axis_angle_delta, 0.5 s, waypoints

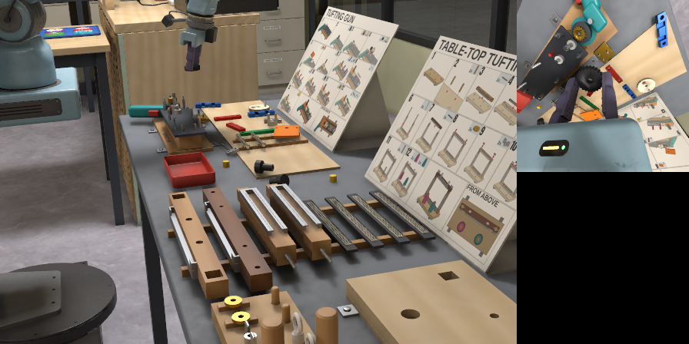R 474 -142 907, -18 10 -98, 49 87 1, 36. Base. Camera 188 -1858 1218, 23 91 -33, 96 -26 -4

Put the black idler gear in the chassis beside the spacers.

position: -4.9 -2.1 -4.0; rotation: 0.00 0.01 -1.00 15.7; gripper: 2.7
base: 0.0 0.0 0.0
